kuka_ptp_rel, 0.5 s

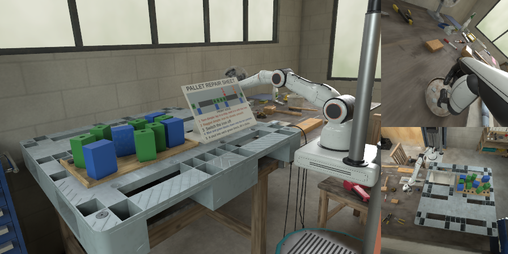R joints 11 63 45 -58 70 62, 840 -262 884, 1 0 -100, 25 -97 0, 4, tips 25 48 154, 26 85 157, 9 62 105, -14 57 94, -31 55 84. Torso joints 522. Base. Camera -329 1265 1396, 72 -63 -28, -67 -74 -6

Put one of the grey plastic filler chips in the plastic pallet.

PTP_REL {A1 -0.35, A2 6.39, A3 -6.92, A4 -0.05, A5 0.98, A6 -0.53}
GRIP(4.7)
